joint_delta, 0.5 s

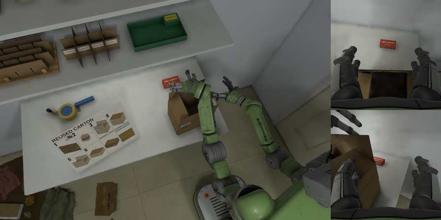R joints -7 -8 49 79 38 -52 84, 698 -44 216, 89 41 -21, 41 -91 -3, 126, tips 19 -74 146, 18 74 147, -18 74 147, -18 -74 146. L joints -5 29 57 45 26 -103 129, 764 162 285, 70 4 -71, 6 -100 0, 126, tips 19 74 146, 18 -74 147, -18 -74 147, -18 74 147. Torso joints 655. Base. Camera 187 501 1335, 39 -16 -91, -35 -93 1

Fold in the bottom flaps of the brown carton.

R484488504521464531501500t500500500i500500500m500500500r500500501 L491336595602517450526500t499501500i500500500m500500499r500501499 B500500500
